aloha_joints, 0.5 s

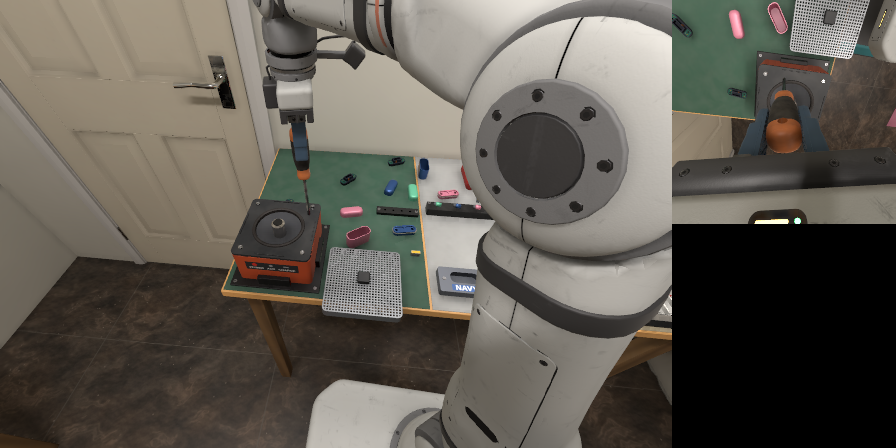R joints -37 9 87 0 84 -67, 435 283 283, 0 0 -100, -97 -25 0, 31. Torso joints 352. Base. Head 8 48. Camera 2 161 579, 66 9 -74, 14 -99 0
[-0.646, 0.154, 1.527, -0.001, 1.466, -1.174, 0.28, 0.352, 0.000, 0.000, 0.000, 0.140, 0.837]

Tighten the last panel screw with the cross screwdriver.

[-0.609, 0.216, 1.449, -0.004, 1.481, -2.340, 0.20, 0.352, 0.000, 0.000, 0.000, 0.140, 0.838]
